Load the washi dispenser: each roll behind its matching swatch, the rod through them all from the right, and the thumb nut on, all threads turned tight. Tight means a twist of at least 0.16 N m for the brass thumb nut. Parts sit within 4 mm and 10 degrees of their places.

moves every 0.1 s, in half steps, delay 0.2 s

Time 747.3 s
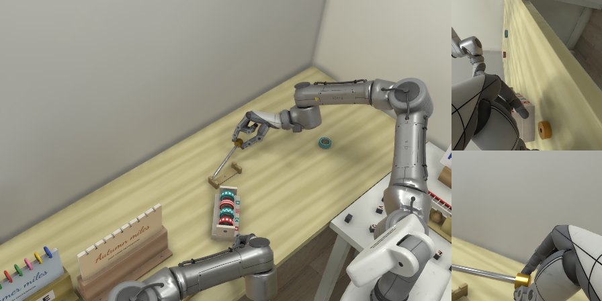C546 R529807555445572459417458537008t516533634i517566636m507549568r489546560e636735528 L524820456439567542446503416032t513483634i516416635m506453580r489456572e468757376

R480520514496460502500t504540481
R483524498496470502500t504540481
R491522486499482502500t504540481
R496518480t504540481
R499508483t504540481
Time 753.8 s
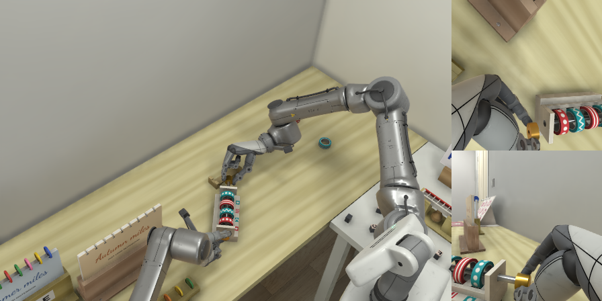C546 R522815520461571442410458509008t516533634i517566636m507549568r489546560e626736529 L518814463570534563543410501010t515469634i517433636m507452568r489454560e467797353

Rt502540481 L500500497t502483495
Rt502540481 Lt502483495
Rt502540481 Lt502483495
Rt502540481 Lt502483495
R500498494t502540481 Lt502483495
R499498492t502540481 Lt502483495
R501498487t502540481 Lt502483495
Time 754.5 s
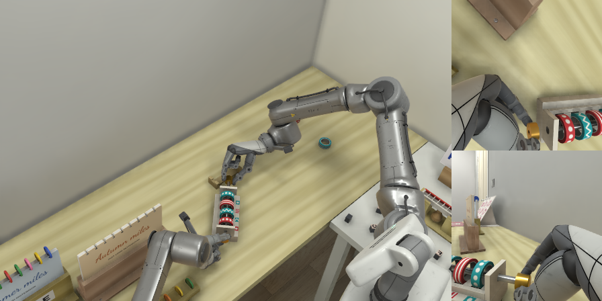C546 R522815520461571442410458509008t516533634i517566636m507549568r489546560e626736529 L518816463569534563543410501010t515469634i517433636m507452568r489454560e467798353

R502496483t502540481 Lt502483495
R502496480t502540481 Lt502483495
R499496480t502540481 Lt502483495
R499498480t502540481
R499498480t502540481
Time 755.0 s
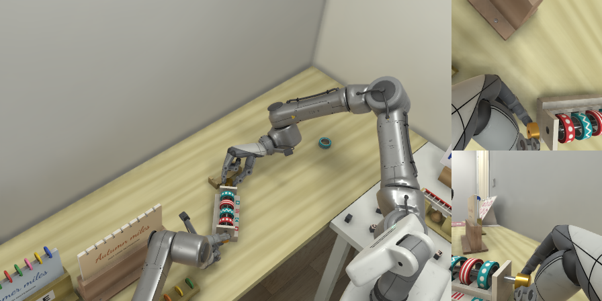C546 R522815516461571442410458509008t516533634i517566636m507549568r489546560e627736529 L518816463569534563543410501010t515469634i517433636m507452568r489454560e467798353

R500498482t502540481
R500496484502500501500t501540481i509455473
R501496490506500500500t501540481
R500496494508500499500t501540481
Rt502540481
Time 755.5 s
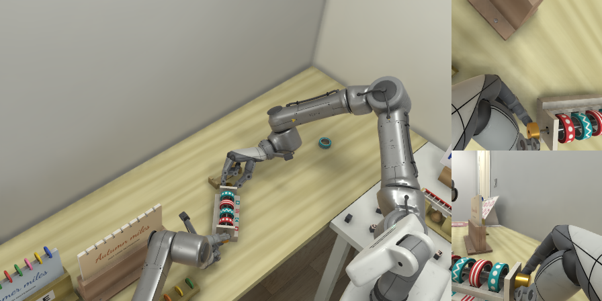C546 R522815512461572442410458509008t516533634i517566636m507549568r489546560e628736528 L518816463569534563543410501010t515469634i517433636m507452568r489454560e467798353

Rt501540481
Rt501540481
Rt501540481
Rt501540481
Rt501540481
Rt501540481 L503498500
Rt501540481 L505498504500498500500
Rt501540481 L505498504
Rt501540481 L502498504
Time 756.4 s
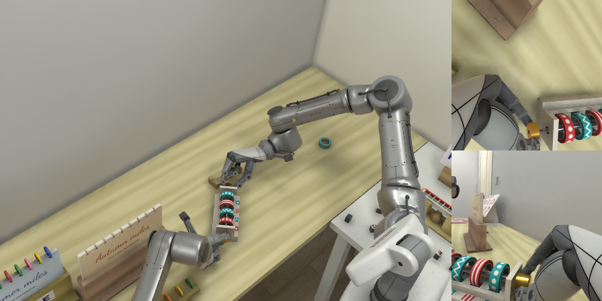C546 R522815512461574445410458507008t516533634i517566636m507549568r489546560e628735528 L518816463569534564543410501010t515469634i517433636m507452568r489454560e467797354

Rt501540481 L502498504
Rt501540481 L502498504
Rt501540481
Rt501540481
Rt501540481
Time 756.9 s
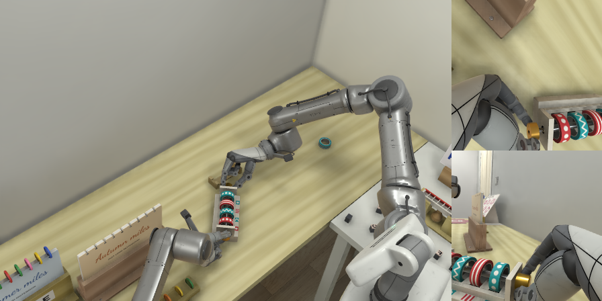C546 R522815512461574445410458507008t516533634i517566636m507549568r489546560e628735528 L518816465569534564543410502010t515469634i517433636m507452568r489454560e467797356

Rt501540481
Rt501540481
Rt501540481 L502498501
Rt501540481 L502498507
R501498496500500497500t501540481 L502496507501500508500
R500498497501500493500t501540481 L500496503500500521500
R498496496499500489500t501540481 L504494498503500542500
R498496496499500483500t501540481 L507492498504500562500
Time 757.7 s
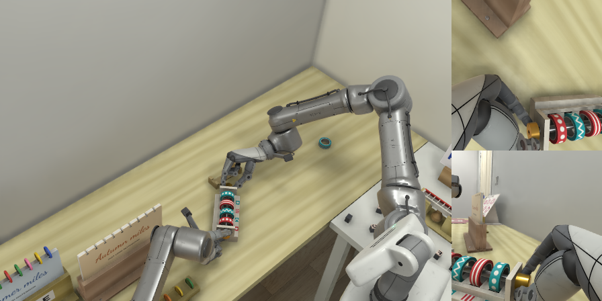C546 R522815512462574445409459508008t516533634i517566636m507549568r489546560e627734528 L518816467567537564547412502010t515469634i517433636m507452568r489454560e467795358

R497496497500498479500t501540481 L508492499503500572500
R497496497500498479500t501540481 L508492499505498573500e509430572
R497498497500500479500t501540481 L510494498505498573500e518438580
R497498497500500479500t501540481 L510496498503500575500e530442587
R495496496500500479500t501540481 L511496499503500575500e537434594
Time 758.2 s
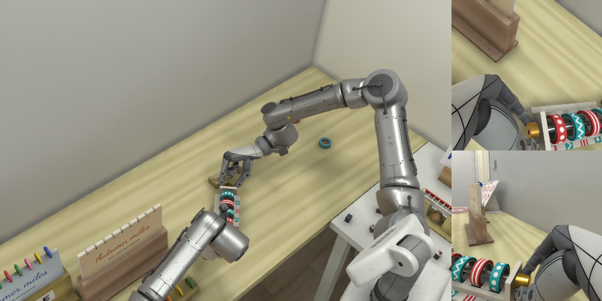C546 R522815512475579444404475508008t516533634i517566636m507549568r489546560e619725524 L519815467536566566588453499010t515469634i517433635m507452568r489454560e467776373

R497496497500500479500t501540481 L514498499503498575500e552408604
R500498497500500484500t501540481 L510498498503498554500e549422583
R500498497t501540481 Le525462538
Rt501540481
Rt501540481 L498500499499500502500
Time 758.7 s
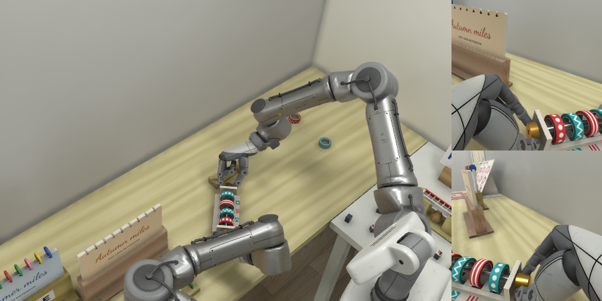C546 R522815512488581443401491508008t516533634i517566636m507549568r489546560e611718520 L519815467495572569600509499010t515468634i517433636m507452568r489454560e477759393

Rt501540481
Rt501540481 Lt503485496i502515495
Rt501540481 Lt501493498i500507498
Rt501540481 L501498498t500501500i501500500e503486503
Rt501540481 Li500499500e503484503
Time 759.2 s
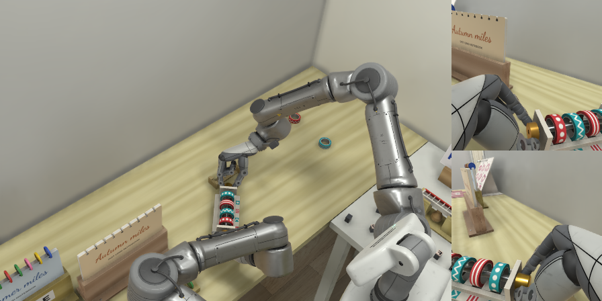C546 R522815512488582443401491508008t516533634i517566636m507549568r489546560e610718520 L519815467494573568600510499010t515469634i517433636m507452568r489454560e477758394

Rt501540481 Lt500501500
Rt501540481 L498496499497500497500i500499500
Rt501540481i509455472 L498490499491502492500t500502500i500499500e496478489
Rt501540481 L499478502476504482500t499505500i500494500m500500502r500501502e491462476
Rt501540481 L502462504461506468500t499507500i499493500m500500504r500502505
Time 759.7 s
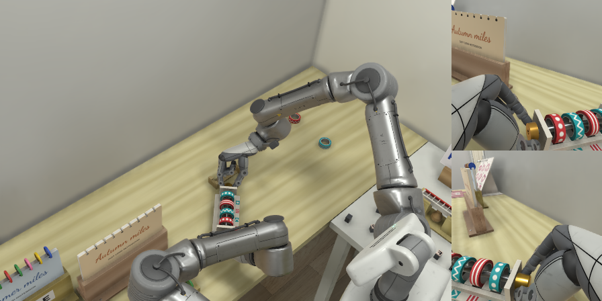C546 R522815512488582443401491508008t516533634i517566636m507549568r489546560e611718520 L519815467495574567600508498014t515471634i517431636m507452568r489454560e478754393

Rt501540481 L509456505455508460500t499505500m500500506r500501506
Rt501540481i509455473 L516458506452510458500t500501500m500500506r500501506
Rt501540481 L522468509452510458500t500498500r500501506
Rt501540481 L525480511452510458500
Rt501540481 L515502508465508470500m500500502
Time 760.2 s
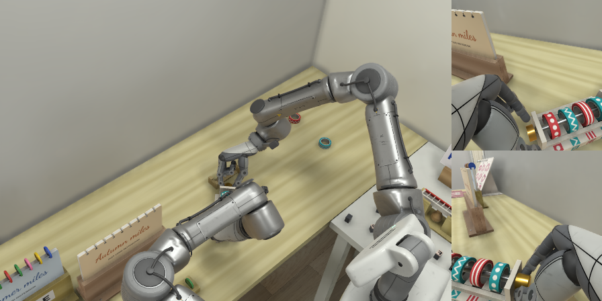C546 R522815512488582443401491508008t516533634i517565635m507549568r489546560e611718520 L522806467524591535597476496023t514477634i516423636m507452575r489456568e476747389

Rt500540481 L497524500m500500502r500500501
Rt500540481 L510538495498502496500m500500502
Rt500540481 L541544493m500500502
Rt500540481 L549526495i499490501m500500502
Rt500540481 L534492498i498487501
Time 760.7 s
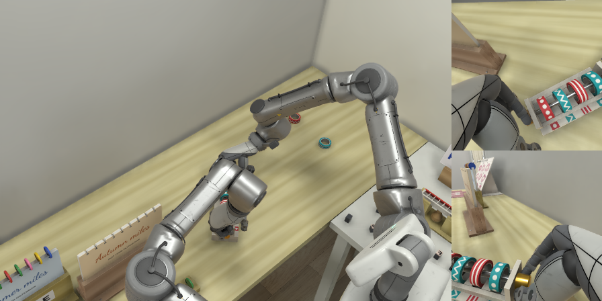C546 R522814512488582444401491508008t516533634i517566635m507549568r489546560e611718520 L527810468542590515591458498017t514475634i518432634m507452577r489456571e478753393

Rt500540481 L494464498i498491500m500501501
Rt500540481 L459456498i500499500m500501501
Rt500540481 L452480497i500502500
Rt500540481 L469514499i501503500
Rt500540481 L507536498i500502500
